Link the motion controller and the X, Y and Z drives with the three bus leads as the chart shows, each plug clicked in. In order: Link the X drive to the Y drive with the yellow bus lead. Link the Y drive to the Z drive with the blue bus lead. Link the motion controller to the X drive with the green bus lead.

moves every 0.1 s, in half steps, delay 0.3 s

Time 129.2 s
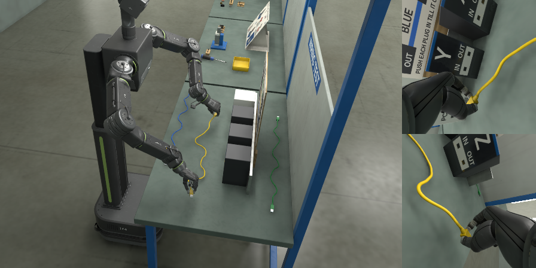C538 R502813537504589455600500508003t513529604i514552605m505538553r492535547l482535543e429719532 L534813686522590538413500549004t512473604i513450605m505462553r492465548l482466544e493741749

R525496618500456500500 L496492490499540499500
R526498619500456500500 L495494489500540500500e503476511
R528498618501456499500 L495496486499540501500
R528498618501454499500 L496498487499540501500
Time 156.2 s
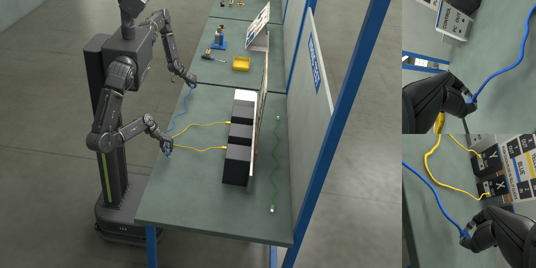C538 R471816604512590459596500529004t514527604i516550606m506537553r492535548l482534543e402761554 L499815763514590542405500532003t512470604i513447605m505463553r492465547l482465543e449713787

R553492483501462499500 L535496375499544499500r500499500
R557494481501462499500 L536496371500542500500e534558484
R563494478501462499500 L536494371500542500500e544558477
R565496479500462500500 L538494369500544500500
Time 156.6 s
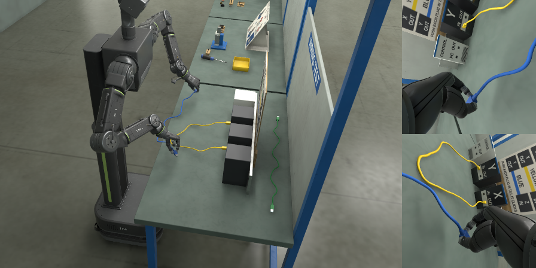C538 R481812601520590462588500548004t516527605i516550606m505538552r492536547l481535542e408755548 L505812745524589537416500555003t512470604i514447605m505462553r492465547l482465543e450716786

R565498479500462500500 L536496371497544500500
R565496479501462499500 L536496371497544500500
R565496479501462499500 L536496371499542499500
R565496479501462499500 L536494371500542500500
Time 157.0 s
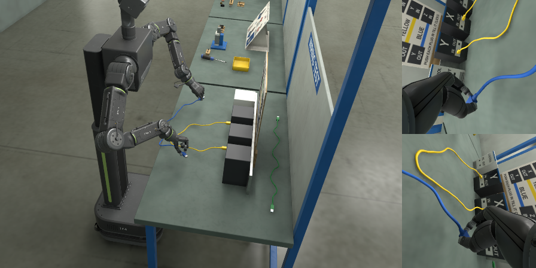C538 R492811598529590467574500567004t517527605i516550606m505538552r492536547l481535542e415749543 L512811722533589530433499574003t512470604i514447605m505462553r492464547l482465543e457726783

R565496479500462500500 L535496372500542500500
R560496478500464500500 L535496372500544500500e582528432
R553496483500464500500 L536496371499544499500
R548498484501464499500t501518493r500501500 L536494379499544499500
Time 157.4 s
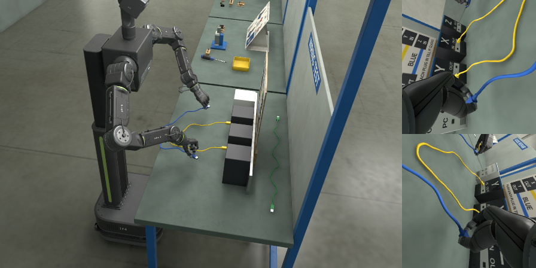C538 R504811595536590475557500582004t517527605i516550606m505538552r492536547l481535542e424744540 L519811699539590521454499589003t512470604i514447605m505462553r492464547l482465543e468736775

R553502485501466499500 L533496393499544501500
R558504483501470499500 L537500409499542501500
R565508484500476500500 L544506422499538501500
R564510486500480500500 L553510437500534500500
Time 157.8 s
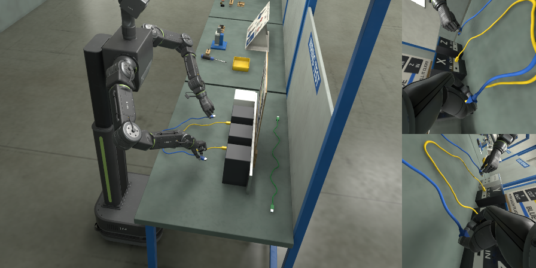C538 R514811592540590484537500593004t517527604i516550606m505538552r492536547l481535542e434739539 L526811677544589510479499598003t512470604i514447605m505462553r492464547l482465543e482740762

R557514490500482500500 L557514453500532500500t503484494
R545512492500484500500 L557516470499528499500
R535510496500486500500 L548514484499522499500
R523506498 L537508495499514499500
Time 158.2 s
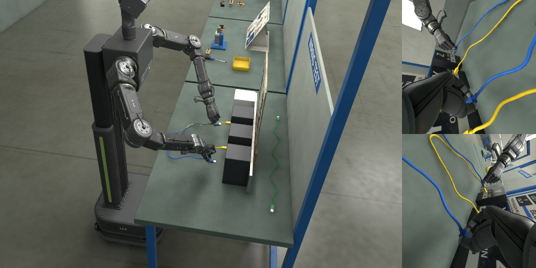C538 R525813589542590490524500597004t517527604i516550606m505538552r492536547l481535542e444737541 L534813663544590500502499600003t512470604i514447605m505462553r492464547l482465543e495737749

R511502500500494497500 L520502500
hold
R497498503499500499500t500517494
hold
